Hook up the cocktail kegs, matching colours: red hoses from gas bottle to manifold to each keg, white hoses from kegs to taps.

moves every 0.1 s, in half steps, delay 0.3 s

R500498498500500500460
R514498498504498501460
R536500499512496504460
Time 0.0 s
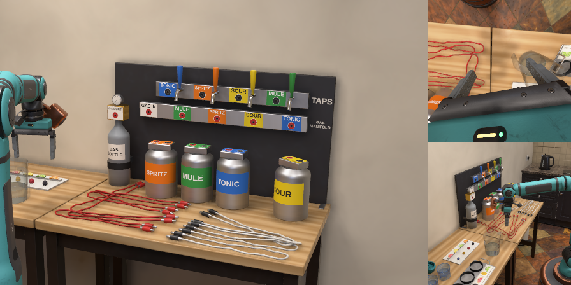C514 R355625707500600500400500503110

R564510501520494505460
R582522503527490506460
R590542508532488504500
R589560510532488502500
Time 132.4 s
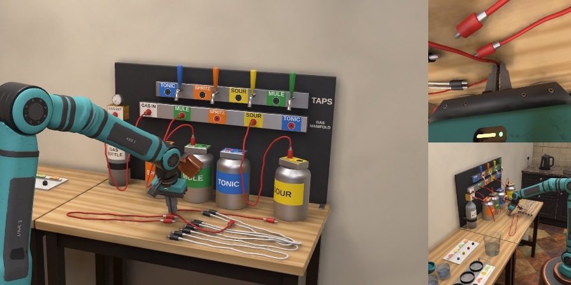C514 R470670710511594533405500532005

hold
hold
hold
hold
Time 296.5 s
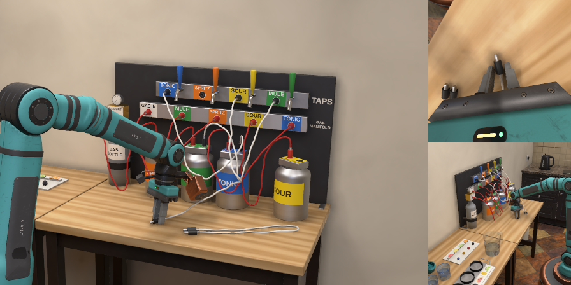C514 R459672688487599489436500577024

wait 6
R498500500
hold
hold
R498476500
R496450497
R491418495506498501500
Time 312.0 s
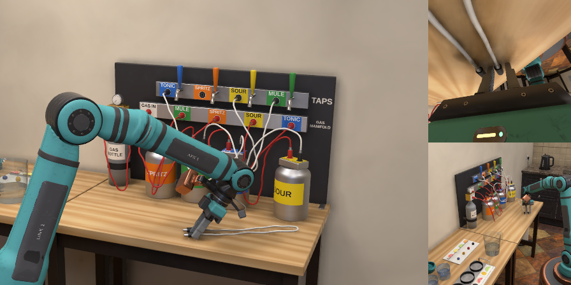C514 R489671660444582489519500402025

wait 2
R498472500
R494444501500502498500
R481416505499510496500
R466404511499522494500
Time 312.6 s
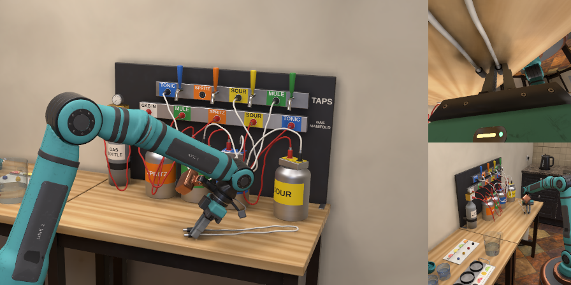C514 R489671660444582489519500402014

R455400520499532492500
R448404525499540492500
R446414529499542492500
R447422531501544492500
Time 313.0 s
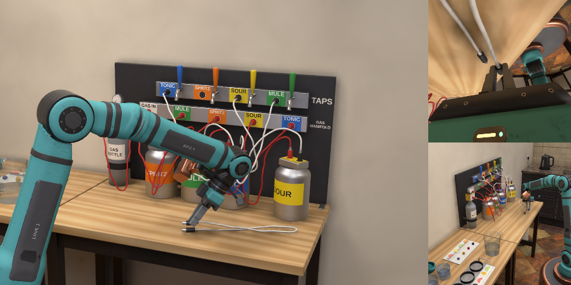C514 R487659662445583492513499401014

R451426536501544490500
R454428538501544490500
R460430543501544492500
R467434546501544492500
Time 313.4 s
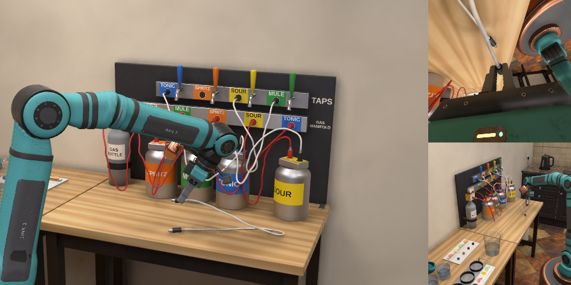C514 R477643667449586504488498401014

R475436551503544492500
R482438554503544492500
R488438559503544492500
R495438564503544492500
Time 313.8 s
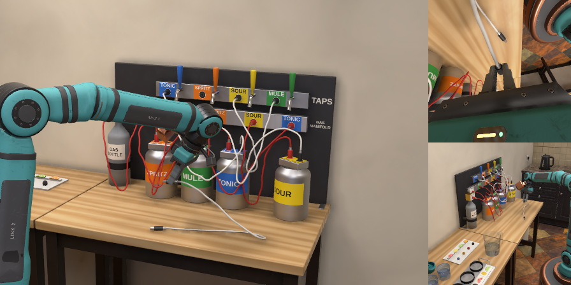C514 R470631675457589517461499408014

R499440566503544492500
R503440569505544493500
R506442570505544493500
R508440572507544493500
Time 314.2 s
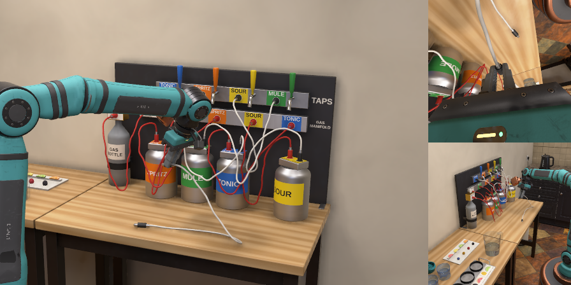C514 R468620685468590529437502422014

R512442574507544495500
R514442575507544495500
R516444577507544495500
R518444577507544495500
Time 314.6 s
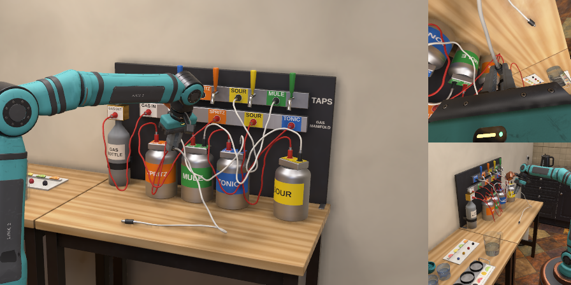C514 R469610698481590538418506443014

R517446579507542495500
R521446580509542495500
R521446582511544495500
R523448584511544495500
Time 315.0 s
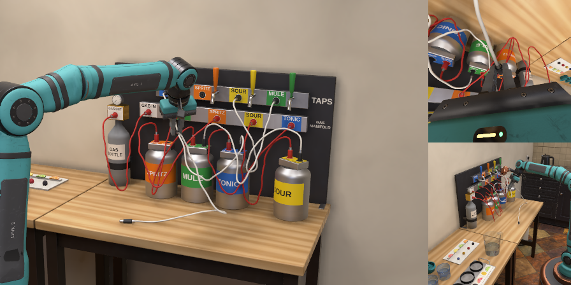C514 R472601711493590544407510464014

R524448588511544495500
R527448593511542493500
R531450599513542494500
R532454603513540496500
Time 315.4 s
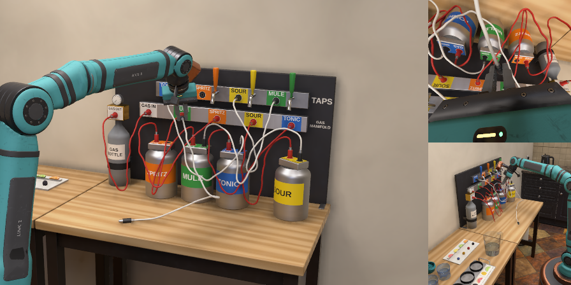C514 R477591728509587549401513495014

R532462603510532497500
R531472597508524497500
R525484582
R520492561
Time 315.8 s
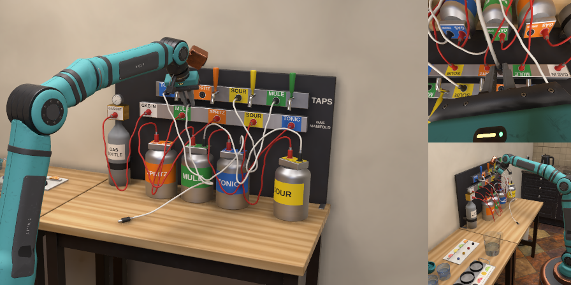C514 R483582745525583550404515522014

R511496536
R504496515
hold
hold
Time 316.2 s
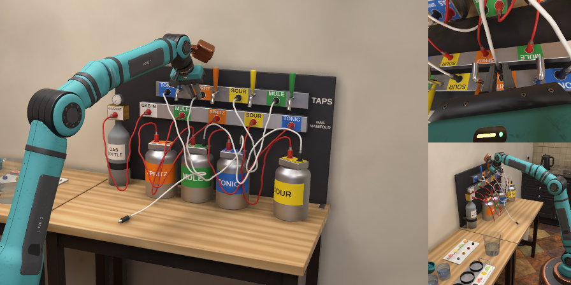C514 R488579761531581550407515533014

hold
hold
hold
hold
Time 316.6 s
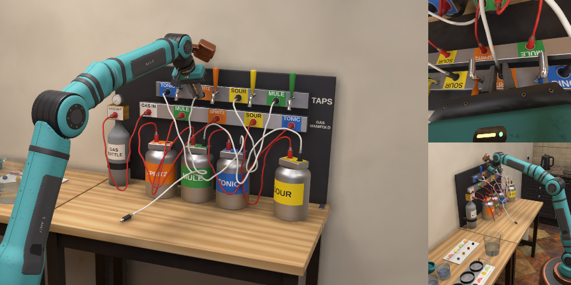C514 R489579764531581550407516532014

R498496500502498498500
R499494504504496499500
R501494506
R501496506
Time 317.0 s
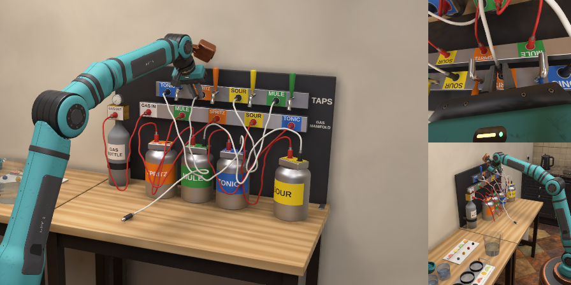C514 R489579764531581550407516532014

R501498510
R502496512
R502496514502500498500
R504496515
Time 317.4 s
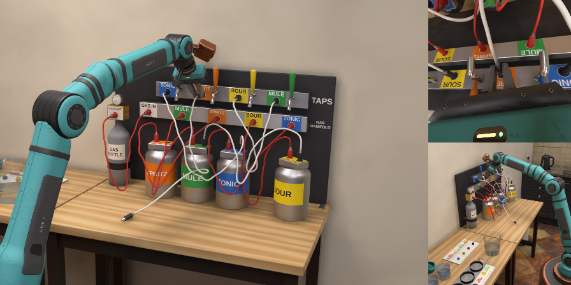C514 R489579765530580552406516531014

R503500523506500497500
R506504529510498497500
R506504529510498497500
R506504527
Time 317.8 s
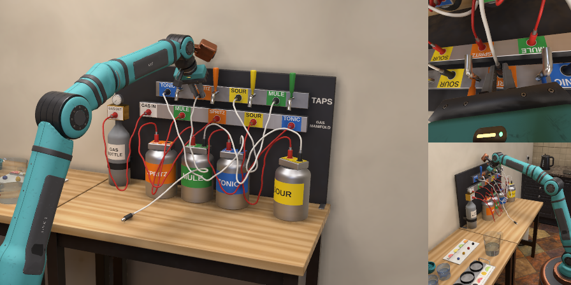C514 R490579767531580552406516531014

R507504525504500499500
R503504521500500500500
R502504516502498498500
R502504516506498497500
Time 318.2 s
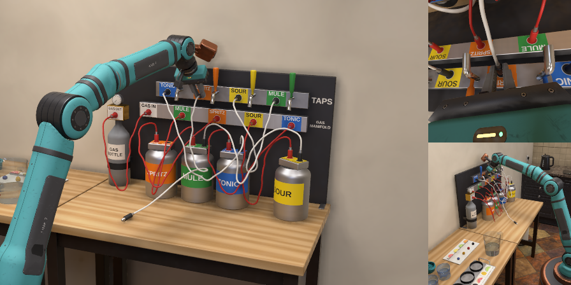C514 R491579769531578554406515531014

R501502510506498499500
R499498504502498500500
R496496497498498502500
R495494495
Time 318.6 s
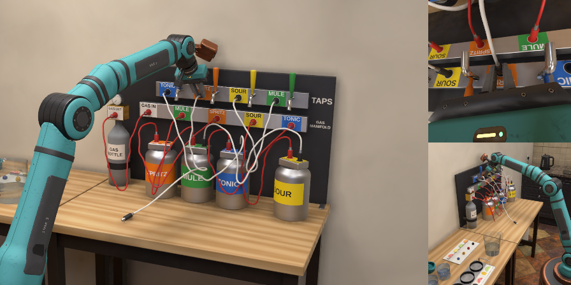C514 R491579769531579553407516532014

R495494493
hold
hold
R497494495500500500500
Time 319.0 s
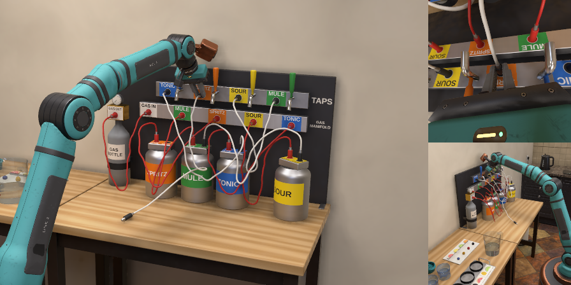C514 R491579769531580552406516532014

hold
hold
hold
R497494495500500500511
hold
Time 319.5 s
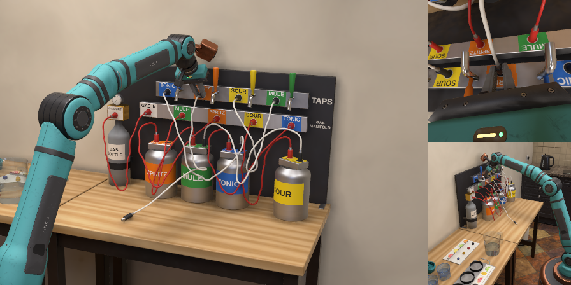C514 R491579769531580552406516531014

hold
hold
R495492493
R489474480
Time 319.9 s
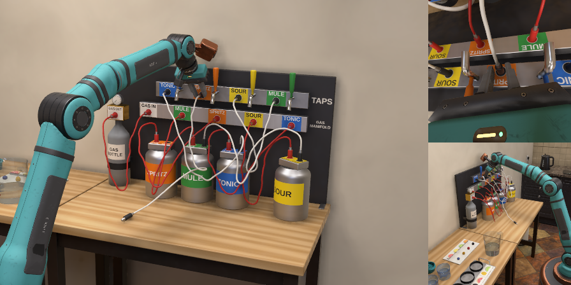C514 R491578769531580552406516531025

R477452462498500500500
R469434447498500502500
R457442433495504503500
R445474418491508509500
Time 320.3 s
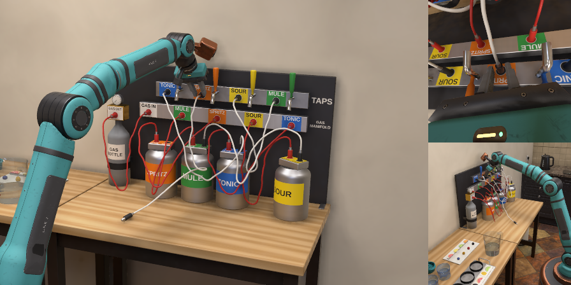C514 R490576767531580552406516531025

R434512408486512514500
R432542406483516520500
R434560408481518520500
R437572413479518519500
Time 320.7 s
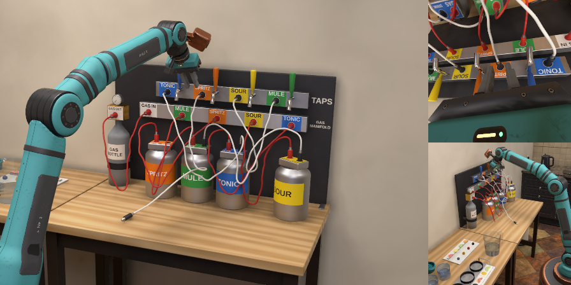C514 R482569755529583548407514534025

R437578417479516519500
R439580419481516520500
R440582421481516518500
R442584423481516518500
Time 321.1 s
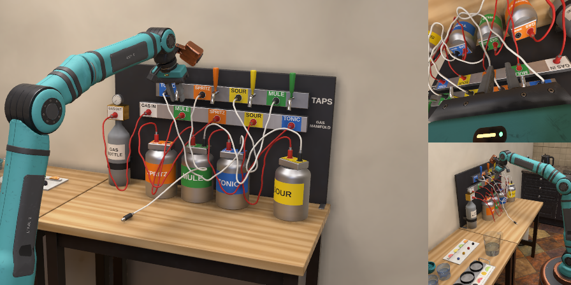C514 R470580739523591535410507543025

R441588427479516517500
R441588427481516518500
R443588429482516516500
R445588430482516516500
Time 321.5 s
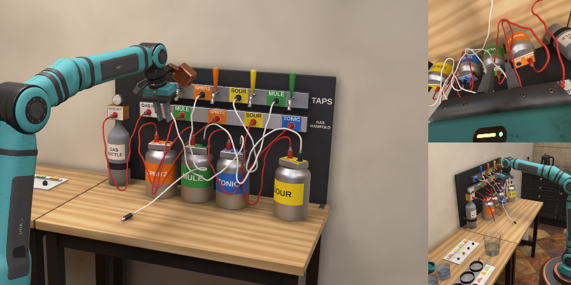C514 R460596725516596523414502551025

R447592432482516516500
R447594434482516516500
R448594436482516514500
R450594439484514514500
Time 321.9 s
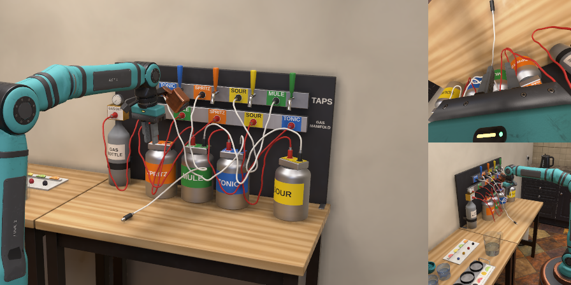C514 R451611715509599512419500558025

R454598441484514514500
R459602448486512512500
R464602455488512511500
R472598466491508507500
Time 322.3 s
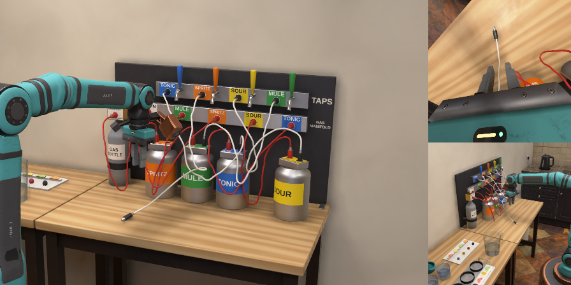C514 R441631702499600500426499567025

R481586477493506505500
R491572491
R497552495
R498528498
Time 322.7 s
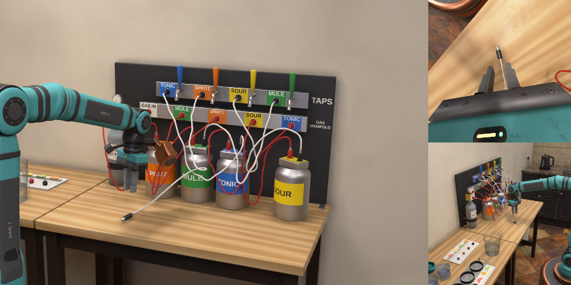C514 R435649695493599493431500572025

R498510498
hold
hold
hold
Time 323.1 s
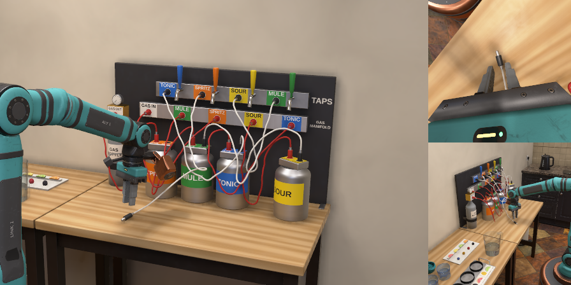C514 R434659694492599492431500572025

hold
hold
R500496500
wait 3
R498506498505496495500
R498516498509494491500
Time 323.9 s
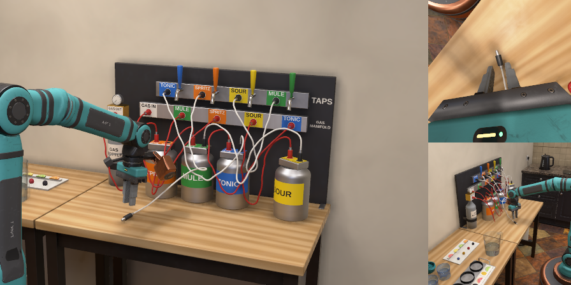C514 R435659694492599492431500572025

R496524497512492488500
R496526497512492488500
R498532500
R498538498
R500538500
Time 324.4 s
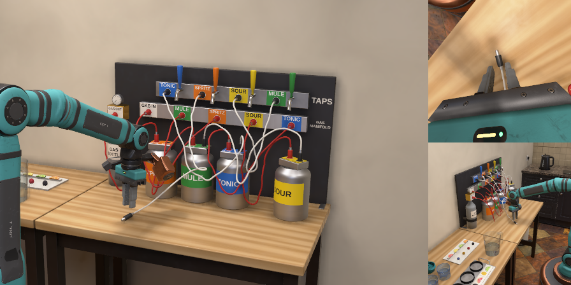C514 R435661694496600496429500570025

R498530498
R498518498
R498510498
hold
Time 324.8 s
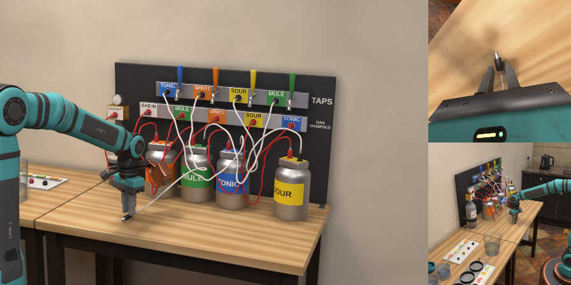C514 R434668694500600499427500569025

hold
hold
R498498498500500498476
hold
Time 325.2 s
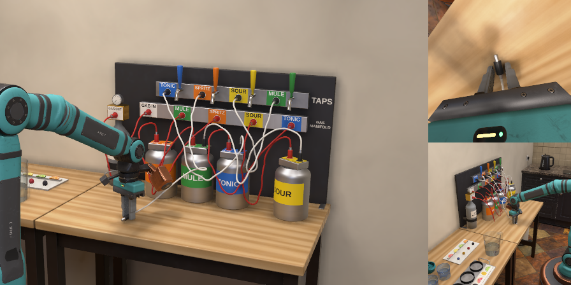C514 R434671694500600499427500569025

hold
hold
hold
hold
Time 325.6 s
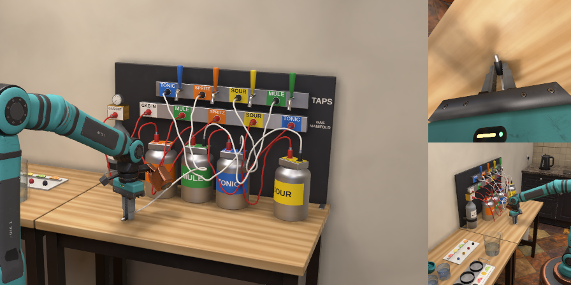C514 R434671694501600499427501569014

hold
R498474500
R498448500502500500500
R492418497509498495500
R484404496516496488500
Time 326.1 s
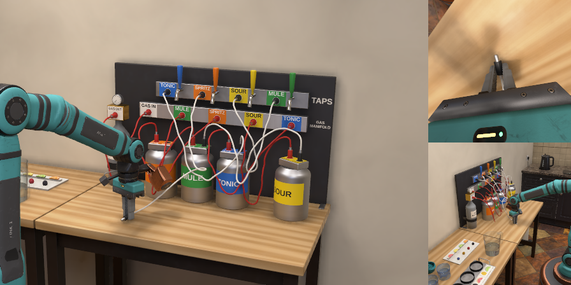C514 R434671694501600499427501569014

R477398495523494481500
R472398496529494478500
R472404498532492476500
R474412500534492474500
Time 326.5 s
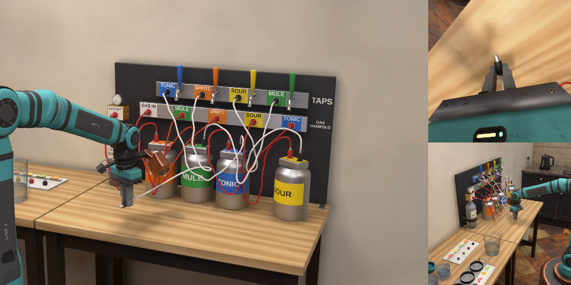C514 R433657694505600505426500568014

R479420505534492474500
R482424510536492477500
R488428514536492477500
R493432521536492477500
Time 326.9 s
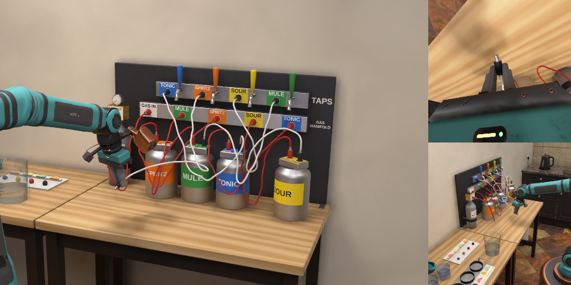C514 R428640694519595525423499564014

R502438531536492477500
R511444540534490476500
R520448547534490476500
R525450554536490477500
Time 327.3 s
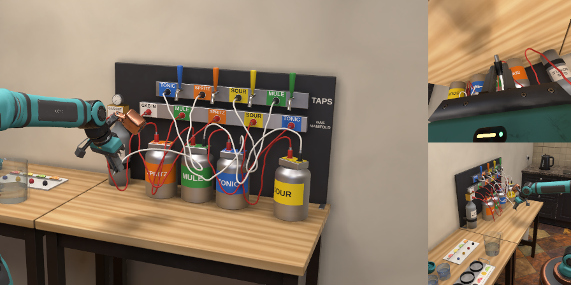C514 R426628697531584545420497560014

R530454561537490479500
R535456565537490479500
R540460572537490479500
R544460577535488479500
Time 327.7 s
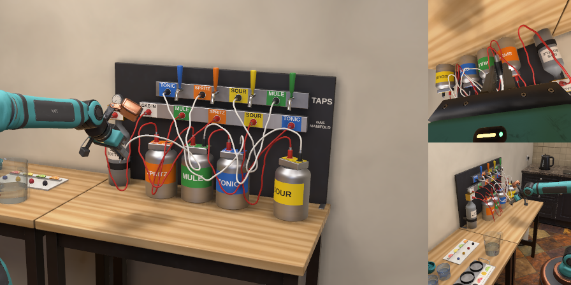C514 R430619706539567563416497554014

R549464582535488479500
R553466586537488479500
R555472595537488479500
R557476599533490480500
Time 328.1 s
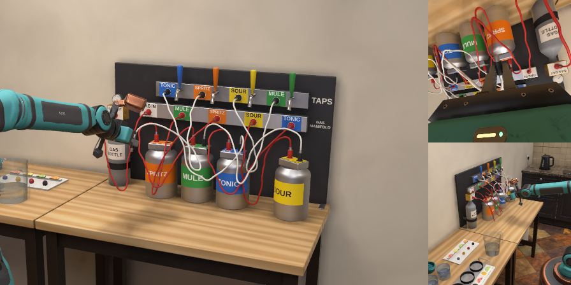C514 R437612720541546579412498547014

R555490599524492485500
R552502592516494490500
R545512583509498495500
R538516576
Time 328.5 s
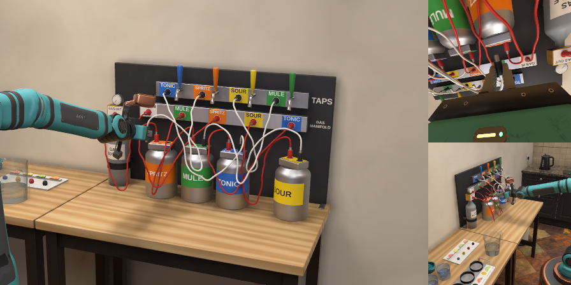C514 R447607737540524589409499541014

R531514567
R527510556
R525504540
R523500525
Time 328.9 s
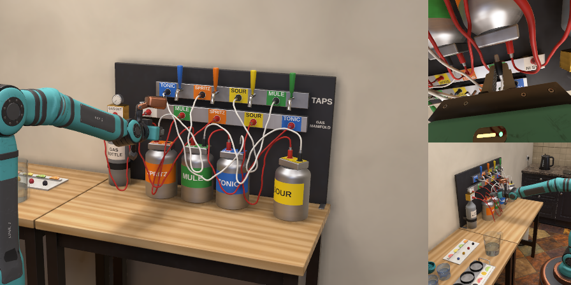C514 R455610753539518590408500540014

R519498511
R514498502
hold
R503496496
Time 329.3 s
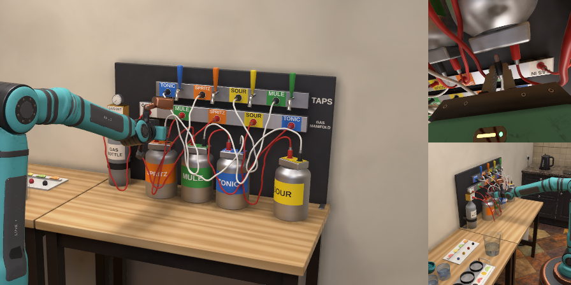C514 R460611760539518590408500540014

hold
hold
hold
hold
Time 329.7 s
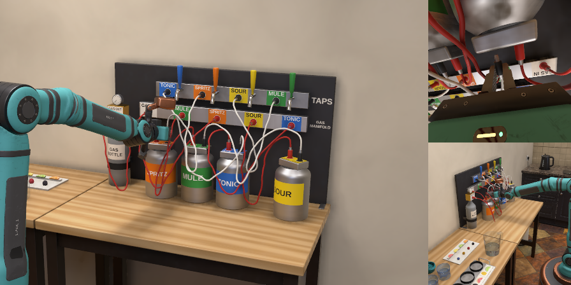C514 R462611760539518590408500540014

hold
R498504500494498503500
R500510500489498505500
R502514500
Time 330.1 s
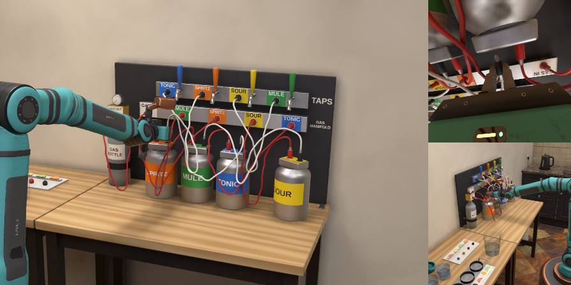C514 R462611760539518590408500540014

R502516498
R500514498
R498512498
hold
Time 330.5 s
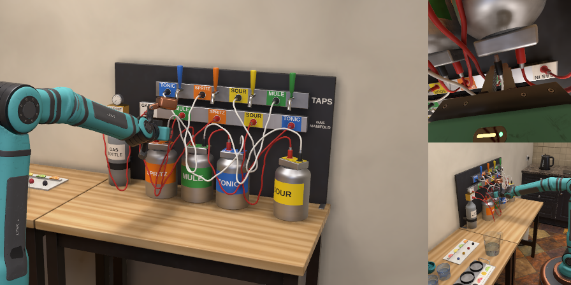C514 R462613761538523590408500539014

hold
hold
R500508500496502501500
R500514500
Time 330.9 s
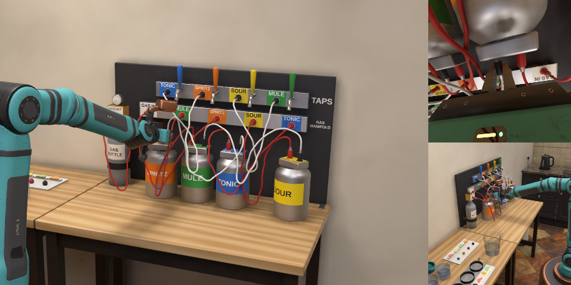C514 R462615761538522590408500539014

R500526500492500503500
R500538502489500505500
R502538502487500504500
R502538502
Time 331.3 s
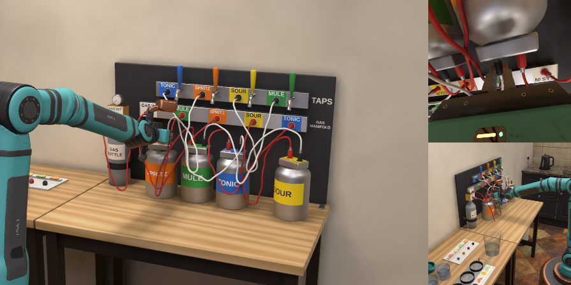C514 R462616761538523590408500539014

R500536502494500503500
R500530500498500502500
R500530500496500501500
R500528502490502503500
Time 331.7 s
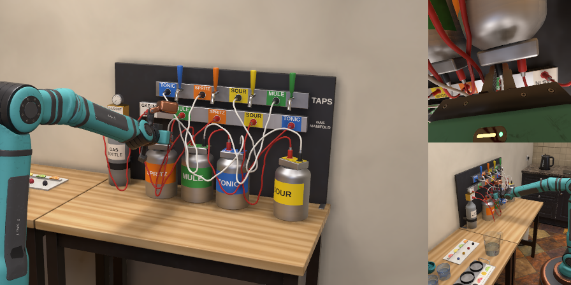C514 R462617761538525589408500539014

R500520502492502503500
R500510500496502501500
R500502498500500500500
R500496498502500498500
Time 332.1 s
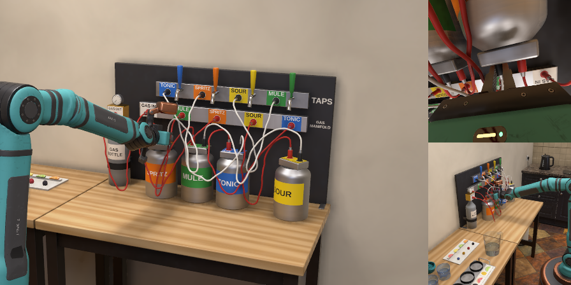C514 R462617761538523590408500539014

R500494498
hold
hold
R499496496500500500500
